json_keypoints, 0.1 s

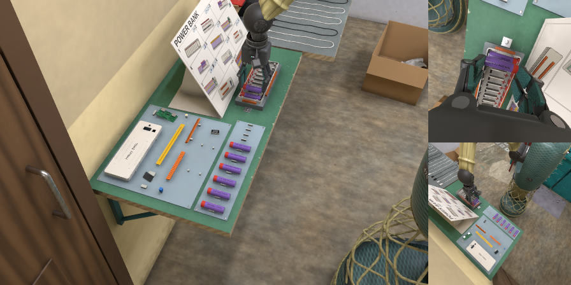R 640 -375 75, 1 0 -100, 96 -27 1, 64. Camera 650 665 926, 8 -67 -74, -100 -9 -3
{"arm": {"points": [638.9, -375.7, 195.0, 599.8, -363.9, 74.7, 680.3, -386.8, 75.4]}}

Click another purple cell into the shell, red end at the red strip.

{"arm": {"points": [638.3, -388.6, 191.7, 603.7, -378.7, 71.4, 674.8, -399.4, 72.1]}}
